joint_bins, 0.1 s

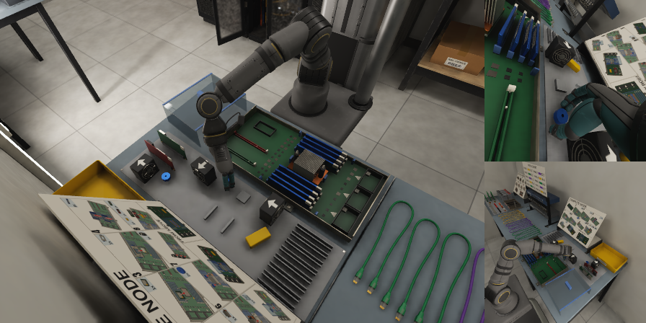R joints -21 30 -39 91 61 61 -92, 545 20 15, 0 0 -100, 64 77 0, 38, tips 13 14 104, 18 64 105, 3 65 105. Torso joints 367. Base. Camera 823 341 684, -42 -40 -81, -63 77 -5

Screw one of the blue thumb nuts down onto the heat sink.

128 128 128 128 128 128 128 97 128 130 128 128 126 128 128 126 128 128 128 128 128
